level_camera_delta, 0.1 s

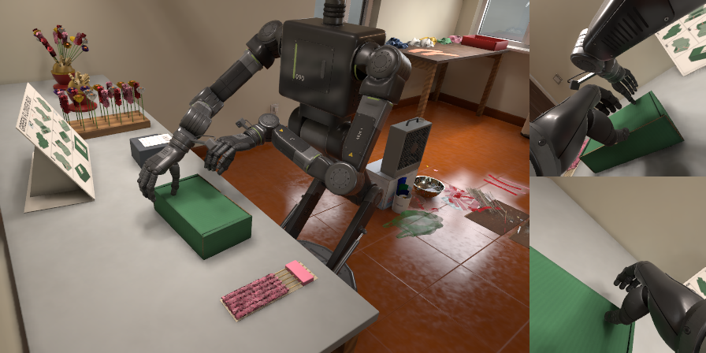R -255 581 882, -11 99 -11, -70 -15 -69, 52, tips 13 7 125, 21 74 126, 4 74 125, -13 75 121, -28 77 109. L -120 550 996, -46 78 -44, 56 63 54, 40, tips 15 -19 124, 21 -74 126, 4 -75 125, -13 -75 121, -27 -77 109. Base. Camera 1439, 3 50 87, 100 -6 0

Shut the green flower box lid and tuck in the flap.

R500505501500500501490t502511500i500500500l500500500 L500501500500500500499t500500499i500500500m500500500r500500500l500500500 B500500500
